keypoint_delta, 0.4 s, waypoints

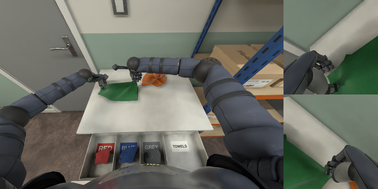R -54 477 498, 0 100 -6, -1 6 100, 0, tips 15 42 124, 22 52 126, 3 50 126, -13 47 122, -28 49 109. L -296 540 510, 0 100 1, 0 1 -100, 37, tips 15 -20 124, 21 -72 126, 4 -72 125, -13 -73 121, -28 -75 109. Base. Head -5 52. Camera 1356, 0 79 62, 100 0 0

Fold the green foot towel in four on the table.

R500500501t505537480i496477489m502488494r500500500l500500500 L500503495500499519500499483t500492501i500512500m500509500r500507500l500509500 B500500500 E500500
